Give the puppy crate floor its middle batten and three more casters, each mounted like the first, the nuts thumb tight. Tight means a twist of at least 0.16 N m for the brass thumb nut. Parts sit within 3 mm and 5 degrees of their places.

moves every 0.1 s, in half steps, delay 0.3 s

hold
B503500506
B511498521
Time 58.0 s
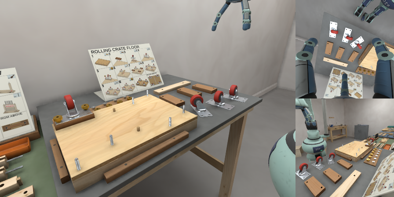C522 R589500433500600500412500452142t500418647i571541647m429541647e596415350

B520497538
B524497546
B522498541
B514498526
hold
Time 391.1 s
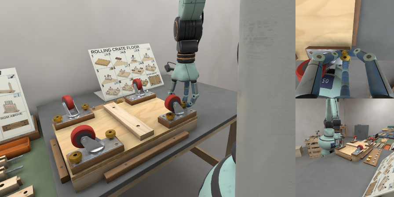C522 R531562390500600500600500509020t500482646i517508646m485511646e536424348

R501498503500516500500
R501498503500514500500i467487477m526479479
R501498503500514500500
R501498503502514501500
R501498503502514501500
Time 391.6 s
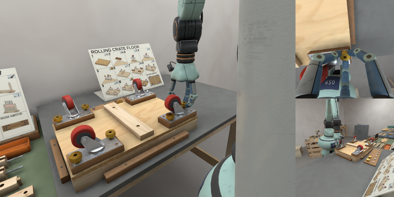C522 R531562390500600500600500495020t500482646i518508646m486511646e536424348

R501498503500512500500i466488477m526478479
R501498503500512500500
R501498503500512500500
R501498503500512500500i466489477m525477479
R501498503500512500500
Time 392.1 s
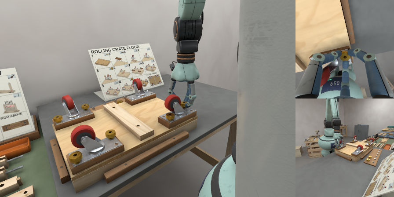C522 R531562390500600500599500484020t500482646i517508646m486511646e536424348

R501498503500510500500
R502498501500510500500
R502498501500510500500i465490477m525476479
R501498503500508500500
hold
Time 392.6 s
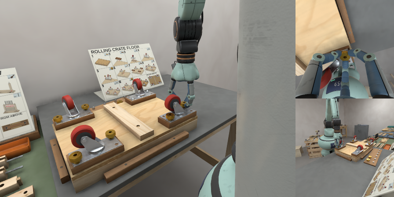C522 R531562390500600500597500475020t500482646i517508646m485511646e536424348

hold
Rt501518491i474489484m521484486
Rt500506497i490497496m507493496
Rt500499500i501501500m499500500
Rt500497500i502502500m497501500
Rt500495500i503503500m496502500
R500500500t500490500i507506500m491503500
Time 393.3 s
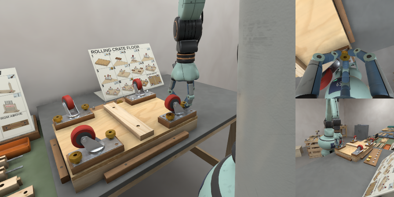C522 R531562390500600500596500472022t500481646i518508647m485512646e536424348

Ri506505500m490503500
Rt500495500i504504500m494501500
hold
hold
R500496500
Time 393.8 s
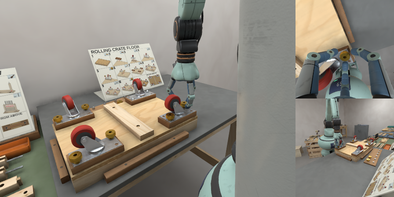C522 R531562390500600500596500471042t500470646i525514647m475515646e536424348

R500482500
R496464503500496500500
R483448511500480500500
R464438524500464500500
R446440537500444500500
R436448547500430500500
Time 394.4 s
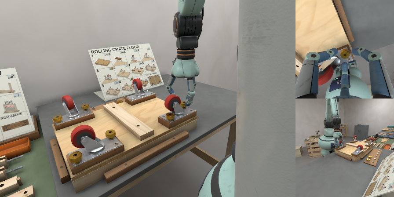C522 R530556391500600500597500474042t500471646i525514647m475515646e537421342

R428458552500426500500
R429468550500426500500
R430476549500426500500
R429480550500426500500
R429486550499426502500
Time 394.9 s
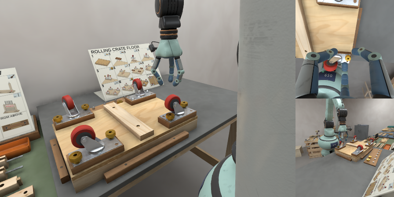C522 R514542402500600500594500533042t500471646i525514647m475515646e533422342

R430492549499426502500
R430498549500424500500
R430502549502424501500
R429508550501426503500
R429516550500424500500
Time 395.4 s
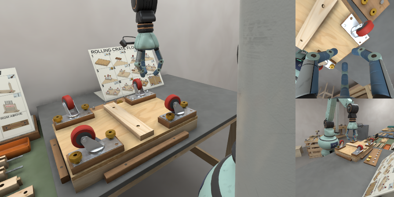C522 R494538416501600500549500587042t500471646i525514647m475515646e524429352

R429528550500424500500
R429540550502426501500
R433560548501428503500
R438580544501432503500
R451594535502448501500
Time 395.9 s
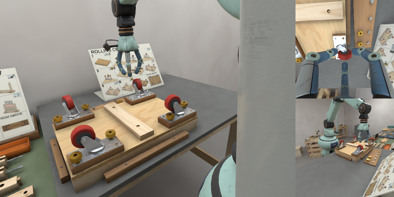C522 R475542430501600500479501598042t500471646i525514647m475515646e513444364

R467598523502466501500
R484582512502482501500
R495556504
R499528502
hold
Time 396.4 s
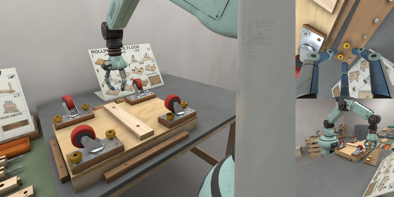C522 R461565439501600499435501576042t500471646i525514647m475515646e503466375

hold
hold
R499520497499498502500
R500538496
R499542497500498500500
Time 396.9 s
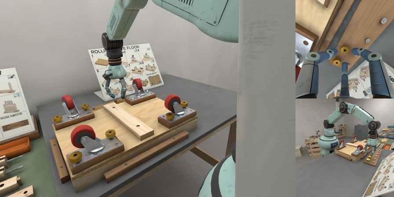C522 R461570440501600500435500576042t500471646i525514647m475515646e503468375

R498534499
R500518500
hold
hold
hold
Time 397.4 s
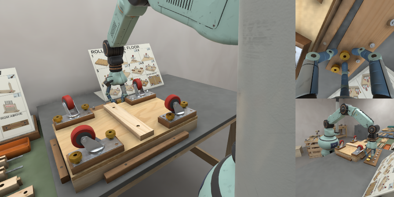C522 R461579439500600500433500575042t500471646i525514647m475515646e501472377

Rt500504500i495498500m504498500
hold
Rt500504500i495497500m504498500
Rt500504500i495497500m504497500
Rt500504500i495497500m504497500
Rt500504500i495497500m504497500
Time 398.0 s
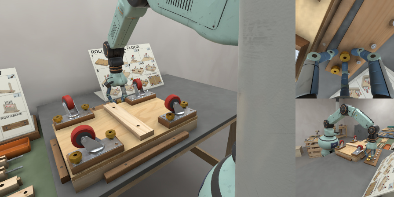C522 R461579439500600500433500575037t500473646i522513647m477514646e501472377

Rt500504500i495497499m504498500
Rt500504500i499499499m504498500
Rt500501499i496498498m503498498
Rt500504498i492495496m507496496
Rt500506497i489493495m510494495
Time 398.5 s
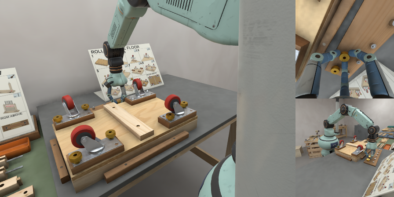C522 R461579439500600500433500575025t500479647i517510647m482510647e501472377

Rt500506498i492495496m507496497
hold
Ri493497497
R500490500
R500474500
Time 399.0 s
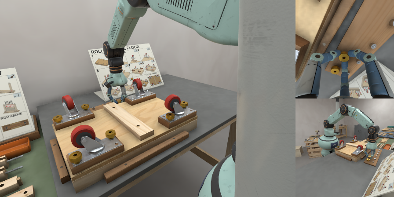C522 R461579439500600500433500575023t500479646i516509646m483510646e501472377

R501450498500502500500
R505428496500506500500
R511406488500514500500
R519392478500524500500
R531394464498540499500t500507497i493495497m507494496
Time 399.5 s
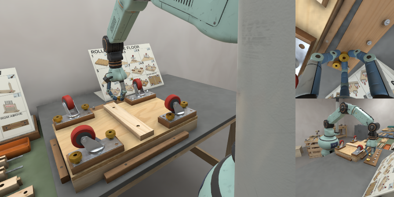C522 R461569439500600500435500576023t500479646i516509646m482510646e503465374

R543408450498556499500m508493496
R550434441497568501500t500509496i494494496m509492495
R556468435497574501500i494495497m509491495
R551510439498568499500m508491495
R542552448498558499500i495495497
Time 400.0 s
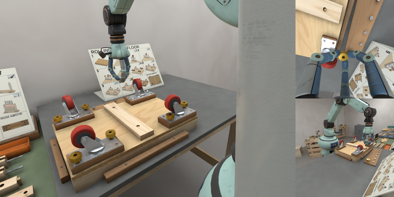C522 R471544428499600500473499596022t500479646i513508646m483511646e512442362

R528570465498540499500
R513562484498518499500
R505540496m508490495
R501516498500502500500t500508496i497497498m506491496
R500502500t500507497i499498499m504492497
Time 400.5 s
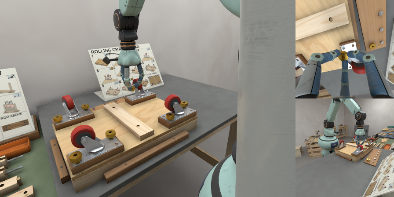C522 R480555416499600500518500598022t500478646i513508646m483511646e515438359

Ri499498500
Rt500508497i499498500
R499502502
R499508506499498497500
R501512507
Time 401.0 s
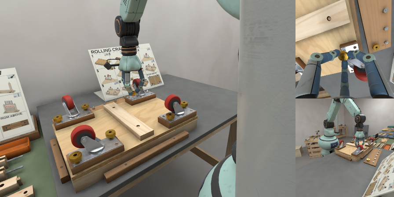C522 R481557416499600500519500598023t500478646i514508646m483510646e515439359

R500514504
R499512502
R500512500
R500514500500510500500t500508497i499497499m507492497
R500512500500524500500t500509497i497496498m508491496
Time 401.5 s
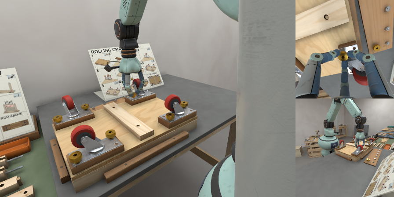C522 R481560417500600499518500598023t500478646i514508646m482510646e514441361

R501508498500542500500i496496498m509490495
R501508498500556500500t500509497
R501508498500560500500
R500508500500554500500
R500504500500540500500
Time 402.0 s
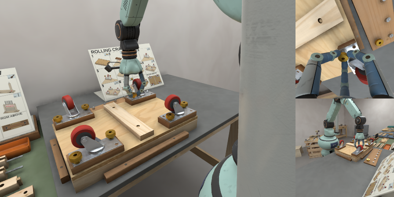C522 R481561417500600500546500589022t500479646i514507646m481510646e514441361

R498498499
R498498499i497498498
hold
Rt500506497i499499499m507493496
hold
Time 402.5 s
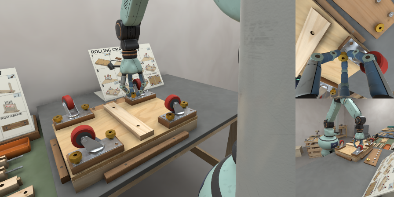C522 R481560417500600499569500573022t500479646i514507646m482510646e514441361

Rt500507497m507492496
R499496502
R496488503503494499500
R495486502503484499500
R496492498500474500500
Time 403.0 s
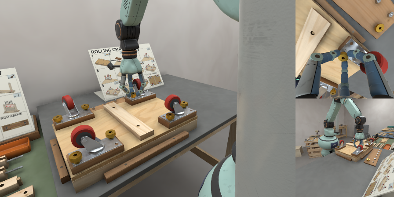C522 R481560417500600499569500573023t500479646i515508646m482510646e514441361

R498496499500466500500
R500498500500462500500
R498498499500462500500
R498496499500464500500t500508497i497499499m508491496
R498496499498466499500i498500499m507492496
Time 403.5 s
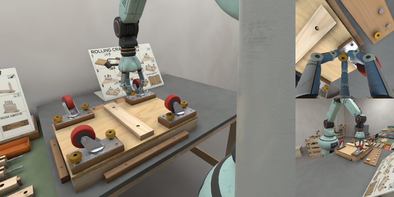C522 R480558417500600501547499588023t500479646i515508646m482510646e514439360

R500498500498470499500
R499498502500480500500t500507497i498499499m508492496
hold
R500500500500498500500
hold
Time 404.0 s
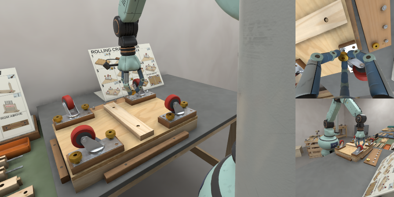C522 R480557417501600500521500598023t500479646i514508646m482510646e514439360

R500500500
R500502500
R501510498
R501514498499498502500
R500514500
R500512500500500500500
